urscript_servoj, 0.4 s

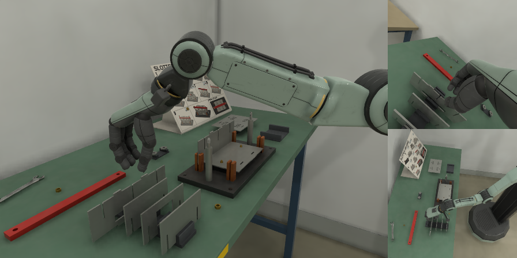R joints 1 34 76 -12 -72 18, 806 -29 129, 5 -1 -100, 95 -32 5, 18, tips 19 38 149, 27 74 150, 6 75 150, -16 75 145. Torso joints 692. Base. Camera 623 490 390, 10 -94 -33, -100 -10 -2
servoj([0.0088, 0.5931, 1.3284, -0.2076, -1.2577, 0.3083])
rq_move(216)
set_thumb([0.019, 0.038, 0.149])
set_index([0.027, 0.074, 0.150])
set_middle([0.006, 0.075, 0.150])
set_ring([-0.016, 0.075, 0.145])
set_torso([0.692])
set_base([0.000, 0.000, 0.0000])

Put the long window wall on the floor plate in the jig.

servoj([-0.0181, 0.6063, 1.2534, -0.2297, -1.1959, 0.3510])
rq_move(217)
set_thumb([0.020, 0.038, 0.149])
set_base([0.000, 0.000, 0.0005])
